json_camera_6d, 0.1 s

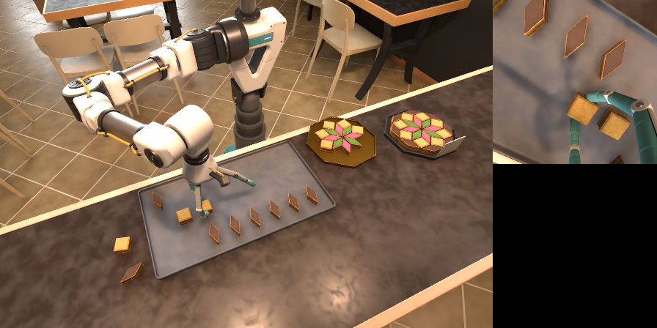R -108 114 811, 3 65 76, -92 31 -23, 114, tips 0 -138 177, 24 13 202, -22 12 202. Base. Camera 721, -4 -64 -77
{"arm": {"position": [-0.108, 0.114, 0.811], "rotation": [0.382, 0.699, -0.605, -0.924, 0.309, -0.226], "gripper": 0.114, "thumb": [0.000, -0.138, 0.177], "index": [0.024, 0.013, 0.202], "middle": [-0.022, 0.012, 0.202]}, "base": [0.000, 0.000, 0.000]}

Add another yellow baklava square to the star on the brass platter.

{"arm": {"position": [-0.094, 0.088, 0.791], "rotation": [0.390, 0.696, -0.602, -0.920, 0.316, -0.231], "gripper": 0.110, "thumb": [0.000, -0.137, 0.178], "index": [0.021, 0.013, 0.201], "middle": [-0.019, 0.011, 0.201]}, "base": [0.000, 0.000, 0.000]}
